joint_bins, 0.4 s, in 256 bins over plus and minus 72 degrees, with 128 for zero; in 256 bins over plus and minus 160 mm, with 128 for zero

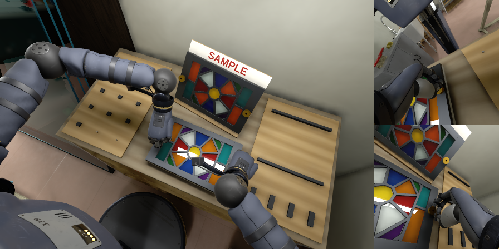R joints 68 63 -84 130 37 -74 76, 468 -226 45, 1 0 -100, 100 -4 1, 3, tips 7 38 122, 24 61 126, 6 51 122, -10 43 56, -22 42 51. L joints 86 22 -101 87 124 -83 -101, 423 42 43, 0 0 -100, 94 35 0, 0, tips 29 -52 118, 23 -56 124, 6 -53 123, -10 -43 56, -22 -42 51. Torso joints 670. Base. Camera 270 -194 708, 34 25 -91, 54 -84 -3

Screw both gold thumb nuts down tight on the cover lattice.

128 128 128 128 128 128 128 0 128 129 128 128 127 128 128 127 129 128 128 128 128 128 128 128 126 128 126 127 124 123 1 129 127 128 128 129 128 128 130 128 128 128 128 128 128 128 128 128 128 128
